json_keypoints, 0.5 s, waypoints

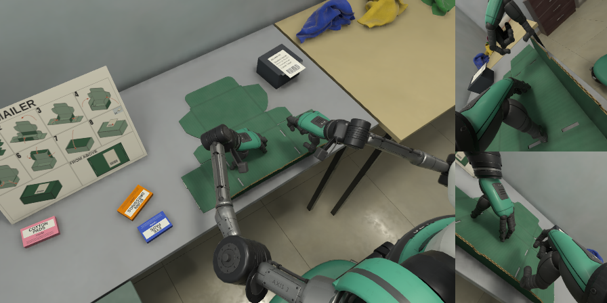R 511 -58 884, 20 3 -98, 97 14 20, 28, tips 17 17 106, 16 78 108, 6 44 74, -10 40 66, -21 39 60. L 562 83 815, 3 -4 -100, -2 100 -4, 96, tips 16 12 123, 21 -106 124, 5 -105 126, -13 -107 122, -28 -104 102. Base. Camera 124 456 1777, 44 -29 -85, -52 -85 2
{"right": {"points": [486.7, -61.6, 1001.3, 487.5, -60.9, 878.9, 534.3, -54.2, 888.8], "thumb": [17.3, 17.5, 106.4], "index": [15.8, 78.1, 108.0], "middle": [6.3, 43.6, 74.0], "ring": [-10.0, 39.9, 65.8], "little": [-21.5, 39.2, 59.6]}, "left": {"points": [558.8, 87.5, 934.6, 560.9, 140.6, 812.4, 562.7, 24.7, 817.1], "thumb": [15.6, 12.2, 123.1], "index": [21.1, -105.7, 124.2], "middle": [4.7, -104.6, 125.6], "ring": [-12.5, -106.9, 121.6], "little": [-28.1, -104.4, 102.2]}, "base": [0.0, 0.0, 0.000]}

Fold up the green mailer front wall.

{"right": {"points": [550.1, -101.8, 998.5, 545.6, -103.7, 876.0, 588.6, -79.5, 884.3], "thumb": [15.6, 15.7, 107.3], "index": [15.7, 78.2, 107.9], "middle": [6.3, 43.9, 74.0], "ring": [-10.2, 40.1, 66.1], "little": [-21.0, 39.2, 58.8]}, "left": {"points": [557.8, 87.7, 912.2, 557.6, 139.2, 791.3, 558.3, 32.1, 793.1], "thumb": [15.5, -7.4, 127.5], "middle": [5.5, -90.1, 127.6]}, "base": [-0.3, -0.2, 0.000]}
